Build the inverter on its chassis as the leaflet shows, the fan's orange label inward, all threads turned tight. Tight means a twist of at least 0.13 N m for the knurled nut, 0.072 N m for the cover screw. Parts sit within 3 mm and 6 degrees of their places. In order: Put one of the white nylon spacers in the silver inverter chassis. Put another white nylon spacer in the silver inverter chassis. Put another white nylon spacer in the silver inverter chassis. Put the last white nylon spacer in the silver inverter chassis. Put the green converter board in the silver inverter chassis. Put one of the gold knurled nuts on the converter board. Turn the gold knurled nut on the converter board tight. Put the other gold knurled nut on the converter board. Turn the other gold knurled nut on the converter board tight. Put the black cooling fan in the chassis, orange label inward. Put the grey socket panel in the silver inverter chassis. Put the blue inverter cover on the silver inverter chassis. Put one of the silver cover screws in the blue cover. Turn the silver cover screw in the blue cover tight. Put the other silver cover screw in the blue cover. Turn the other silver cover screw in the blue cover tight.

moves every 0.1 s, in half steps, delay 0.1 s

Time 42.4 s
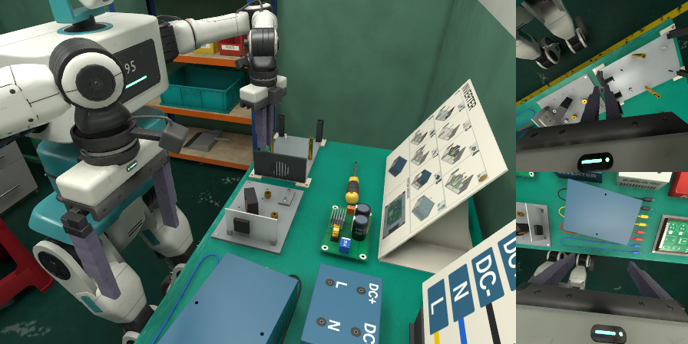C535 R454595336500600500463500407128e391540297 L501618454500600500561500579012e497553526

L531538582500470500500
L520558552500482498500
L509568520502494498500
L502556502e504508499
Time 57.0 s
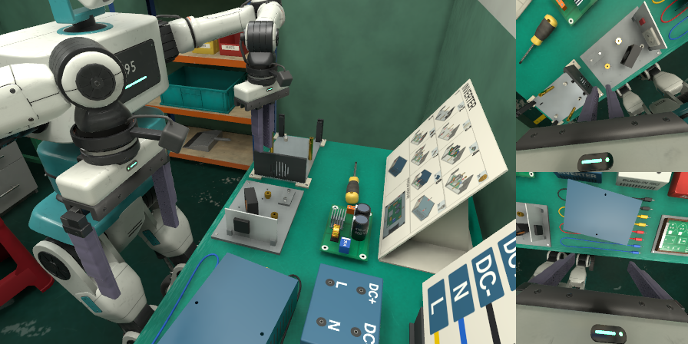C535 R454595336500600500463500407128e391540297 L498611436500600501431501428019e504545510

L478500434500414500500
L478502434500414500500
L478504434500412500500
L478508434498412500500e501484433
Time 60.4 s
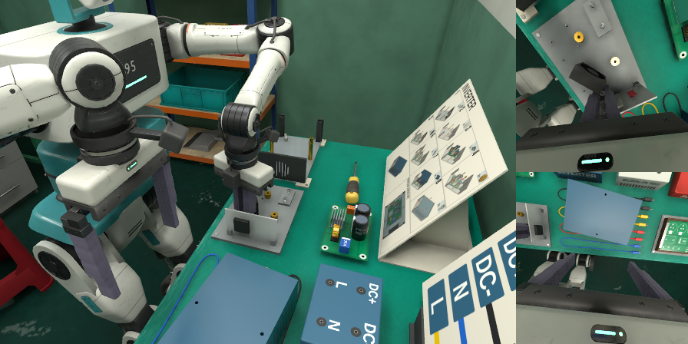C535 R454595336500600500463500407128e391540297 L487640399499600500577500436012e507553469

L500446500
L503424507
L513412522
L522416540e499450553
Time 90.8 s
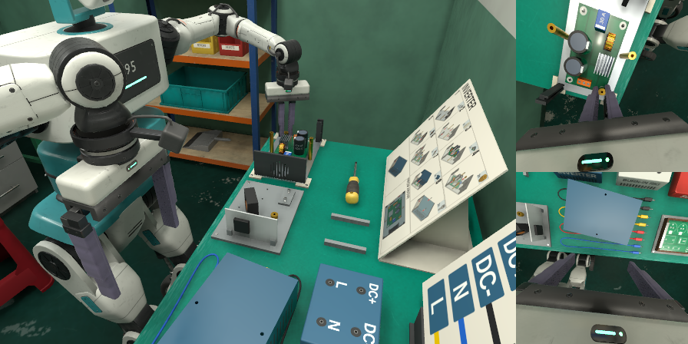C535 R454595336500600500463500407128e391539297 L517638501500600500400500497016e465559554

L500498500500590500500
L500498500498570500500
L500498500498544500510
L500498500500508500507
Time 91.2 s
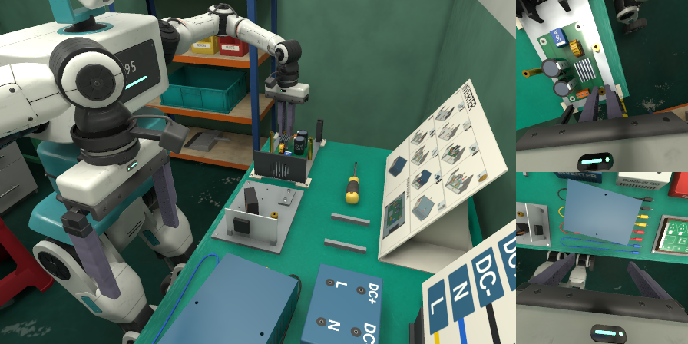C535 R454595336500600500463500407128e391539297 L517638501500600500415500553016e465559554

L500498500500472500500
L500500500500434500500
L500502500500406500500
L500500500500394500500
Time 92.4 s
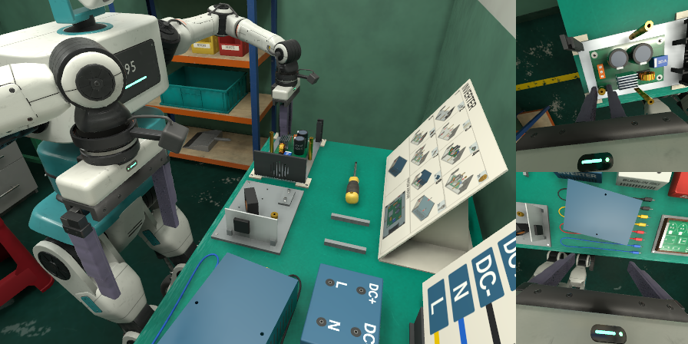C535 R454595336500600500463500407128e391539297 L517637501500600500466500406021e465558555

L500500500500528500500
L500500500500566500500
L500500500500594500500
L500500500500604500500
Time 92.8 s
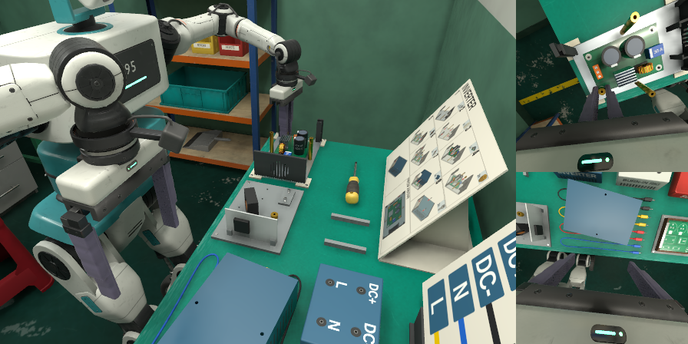C535 R454595336500600500463500407128e391539297 L517637501500600500439500421017e465558555

L500500498500606500500
L500500498500608500500
L500500498500608500500
L500500498500608500500
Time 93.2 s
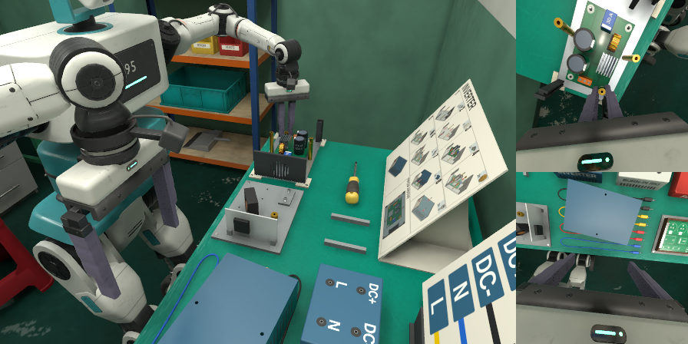C535 R454595336500600500463500407128e391539297 L517637501500600500401500490017e465559554

L500500498500602500500
L498500498500578500500
L498500498500548500510
L498500500498508500506
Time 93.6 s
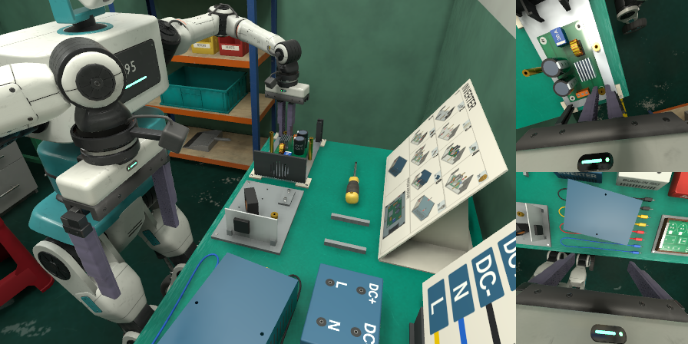C535 R454595336500600500463500407128e391539297 L517638501500600501415500553017e465559554

L498500500498472500500
L498500500500434500500
L498500498500406500500
L500498500500396500500
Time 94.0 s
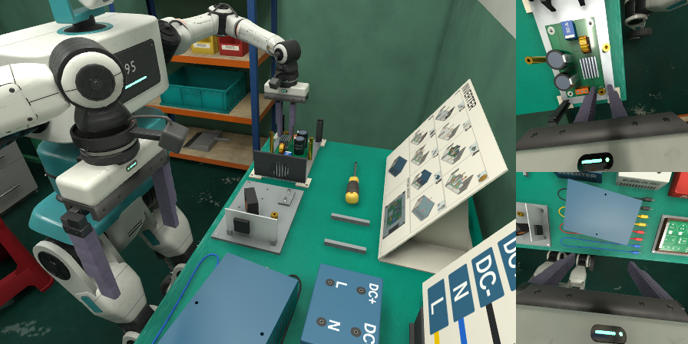C535 R454595336500600500463500407128e391539297 L517638501500600500403500524023e465558555

L502500500500394500500
L502500500500392500500
L500500500500392500500
L500500500500392500500
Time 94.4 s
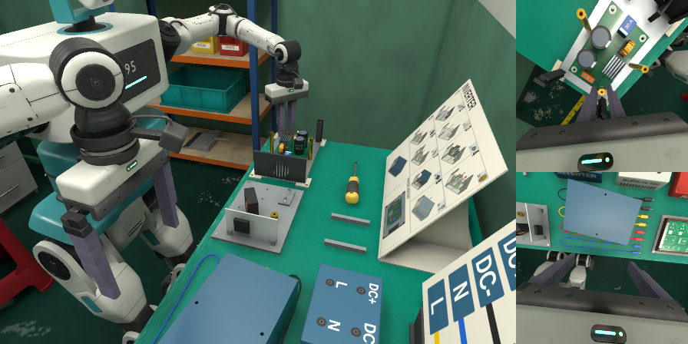C535 R454595336500600500463500407128e391539297 L517637501500600500415500447023e465559554

L500500500500398500486
L500500500500422500500
L500500500500452500500
L500500500500492500500
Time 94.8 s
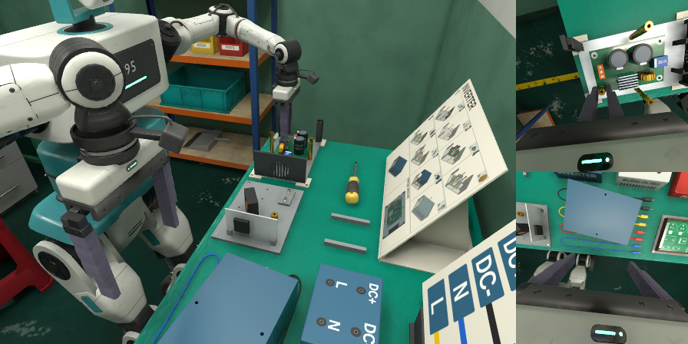C535 R454595336500600500463500407128e391539297 L517637501500600500466500406017e465559554

L500500500500528500500
L500500500500566500500
L500500500500594500500
L500500500500606500500
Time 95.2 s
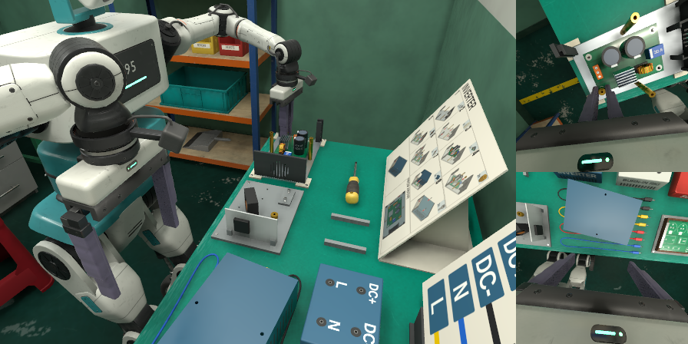C535 R454595336500600500463500407128e391539297 L517637501500600500439500421017e465559554

L500500500500606500500
L500500500500606500500
L500500500500608500500
L500500500500608500500
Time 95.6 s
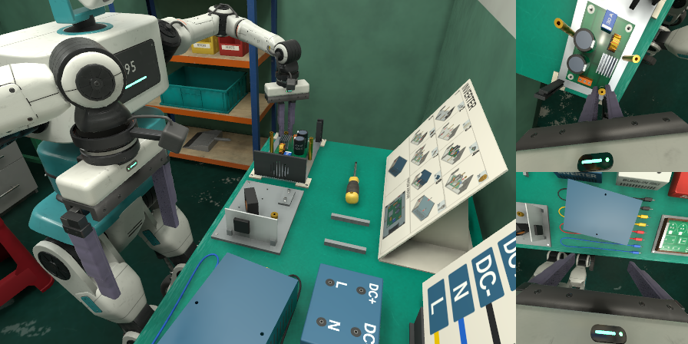C535 R454595336500600500463500407128e391539297 L517637501500600500401500490017e465559554

L500500500500602500500
L500500500500578500500
L500500500500548500510
L500500500500508500506
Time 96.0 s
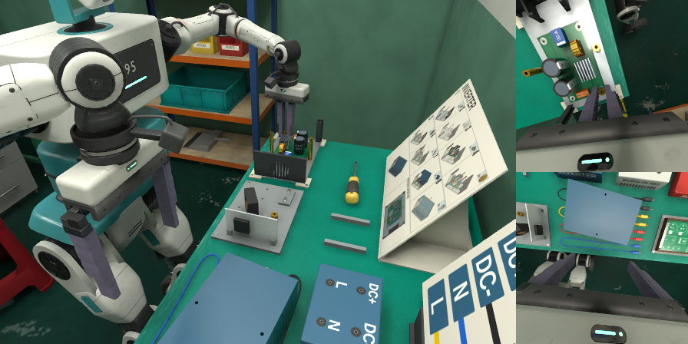C535 R454595336500600500463500407128e391539297 L517637501500600500415500553017e465559554

L500500500500472500500
L500500500500434500500
L500500500500406500500
L500500500500396500500
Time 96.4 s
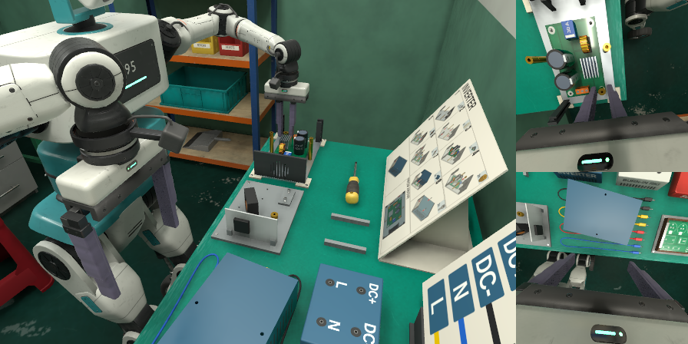C535 R454595336500600500463500407128e391539297 L517637501500600500403500524023e465559554

L500500500500394500500
L500500500500392500500
L500500500500392500500
L500500500500394500500
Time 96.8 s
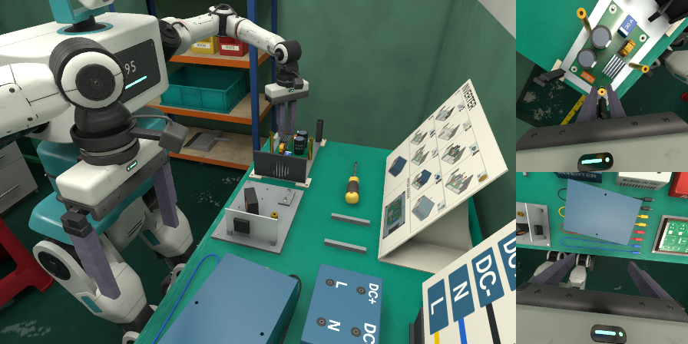C535 R454595336500600500463500407128e391539297 L517637501500600500415500447023e465559554

L500500500500398500486
L500500500500422500500
L500500500500450500500
L500500500500474500500
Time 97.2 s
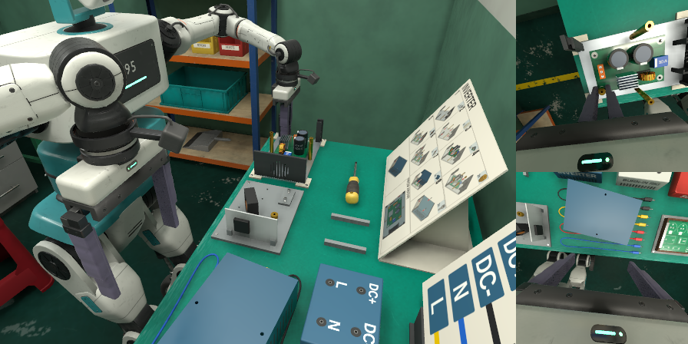C535 R454595336500600500463500407128e391539297 L517637501500600500466500406017e465559554

hold
hold
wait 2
L500500500500540500500
L500500500498580500500
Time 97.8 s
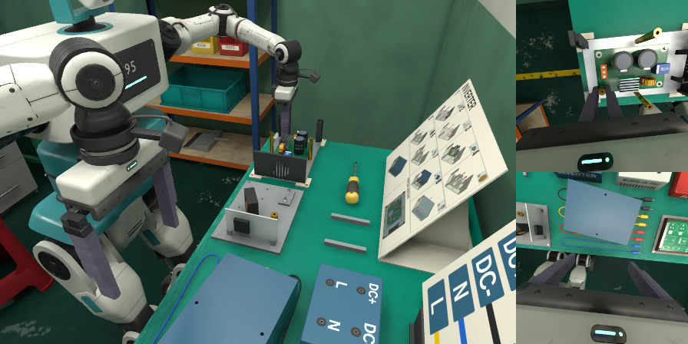C535 R454595336500600500463500407128e391539297 L517637501500600500473500404017e465559554

L500500500498592500500
L500500500500592500500
L500500500500594500500
L500500500500594500500
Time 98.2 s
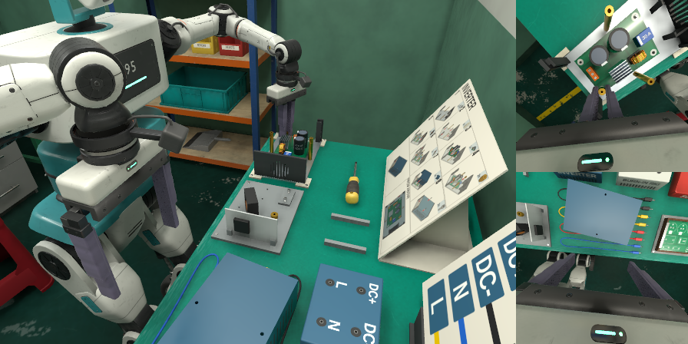C535 R454595336500600500463500407128e391539297 L517637501500600500420500440017e465559554

L500500500500594500500
L500500500500594500500
L500500500500592500500
L500500500500590500500
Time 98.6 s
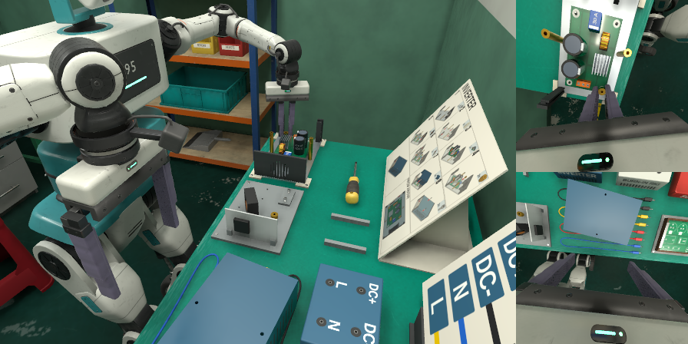C535 R454595336500600500463500407128e391539297 L517638501500600500400500506017e465559554

L500500500500572500500
L500500500500544500510
L498500500500506500506
L498500500500472500500
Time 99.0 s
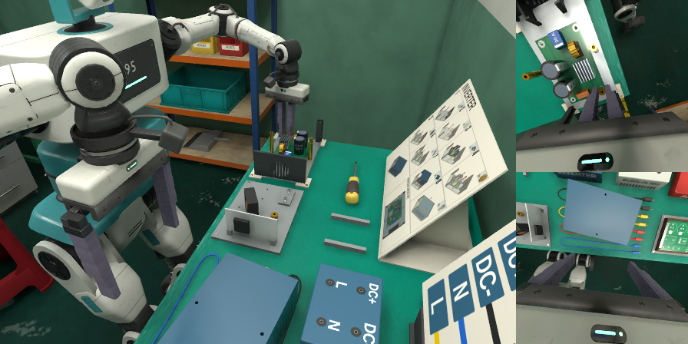C535 R454595336500600500463500407128e391539297 L517638501500600500417500555017e465559554

L500500500500434500500
L500498500500406500500
L500500500500396500500
L500500500500394500500
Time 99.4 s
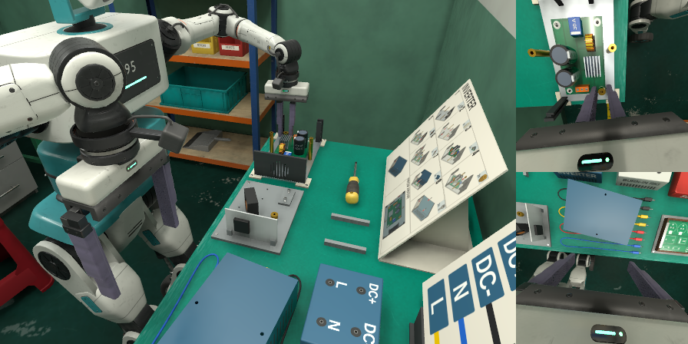C535 R454595336500600500463500407128e391539297 L517637501500600500401500515023e465559554

L500500500500392500500
L500500500500392500500
L500500500500394500500
L500500500500398500486
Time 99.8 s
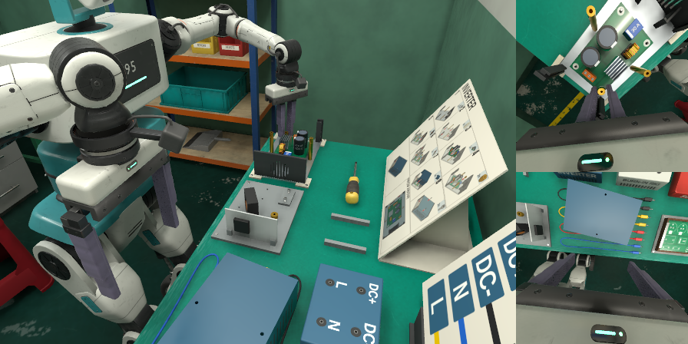C535 R454595336500600500463500407128e391539297 L517637501499600500421500438023e465559554

L502500500500422500500
L502500500500452500500
L500500500500492500500
L500500500500528498500
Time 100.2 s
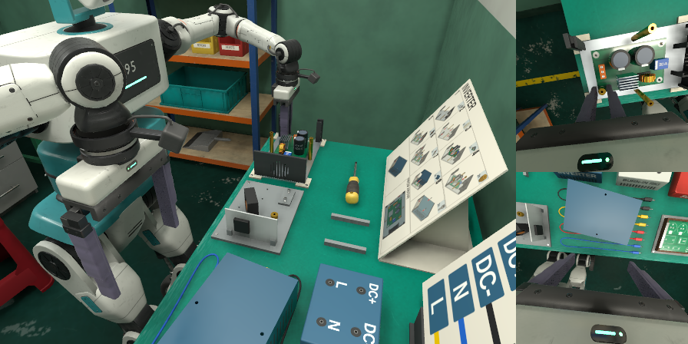C535 R454595336500600500463500407128e391539297 L517637501499600500468499405016e465559554

L500500500500566500500
L500500500500594500500
L500500500500604500500
L500500500500606500500
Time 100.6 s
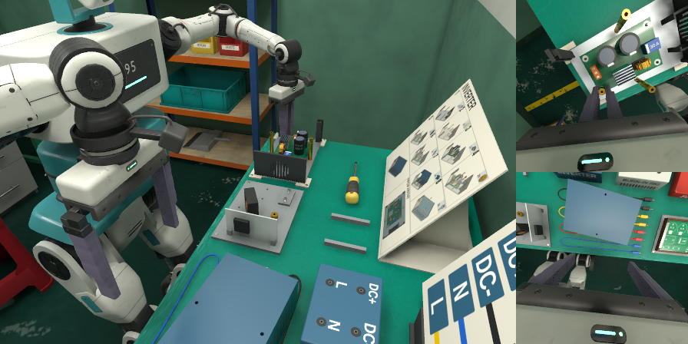C535 R454595336500600500463500407128e391539297 L517637501500600500431500428016e465559554

L500500500500608500500
L500500500500608500500
L498500500498608500500
L498500500498602500500
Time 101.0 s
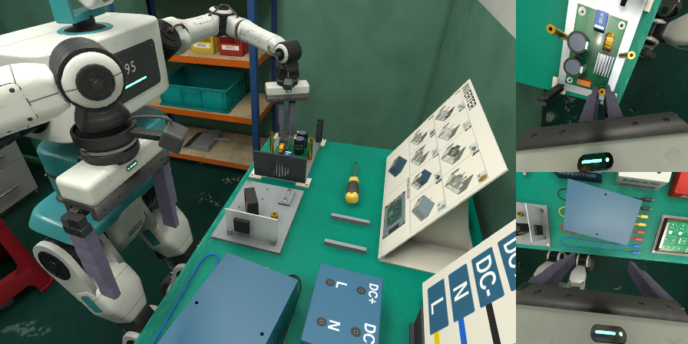C535 R454595336500600500463500407128e391539297 L517637501500600500400500500016e465559554

L498500500500578500500
L500500500500548500510
L500500500500508500507
L500500500500472500500
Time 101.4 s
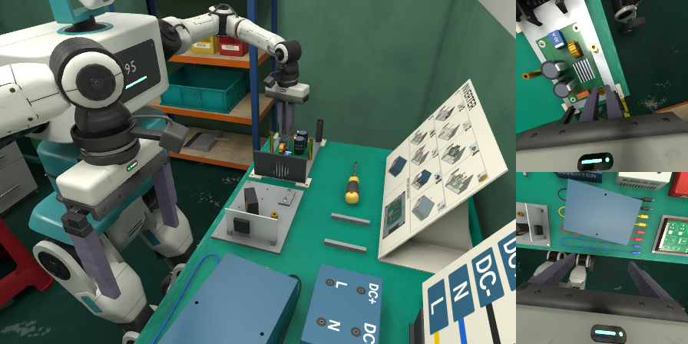C535 R454595336500600500463500407128e391539297 L517637501500600500417500556016e465559555

L498500500500434500500
L500500500500406500500
L500500500500396500500
L500500500500394500500
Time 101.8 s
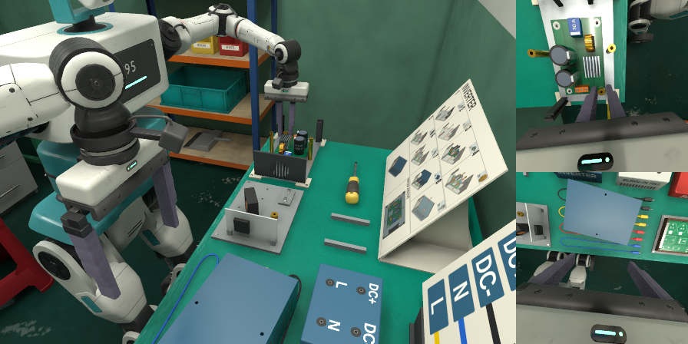C535 R454595336500600500463500407128e391539297 L517638501500600500401500515023e465559555

L500498500502392500500
L500500500500392500500
L502500500500392500500
L500500500500398500486
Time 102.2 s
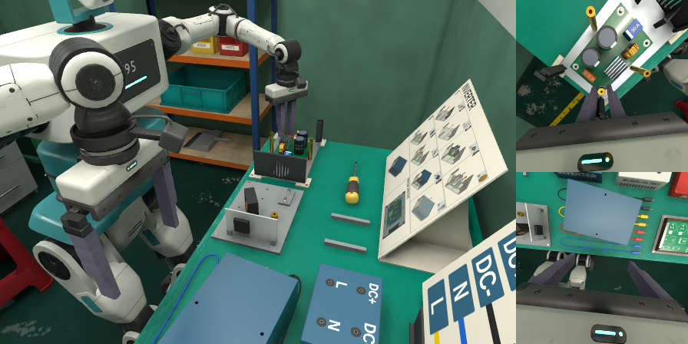C535 R454595336500600500463500407128e391539297 L517637501500600500421500439023e465559555

L500500500500422500500
L500500500500452500500
L500500500500492500500
L500500500500528500500
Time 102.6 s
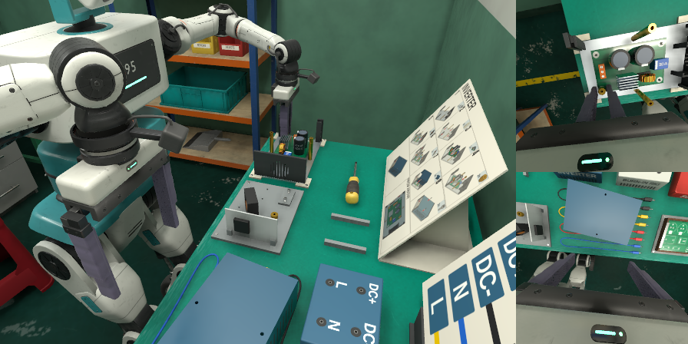C535 R454595336500600500463500407128e391539297 L517637501500600500469500405017e465559555

L500500500500566500500
L500500500500594500500
L500500500500606500500
L500500498500606500500
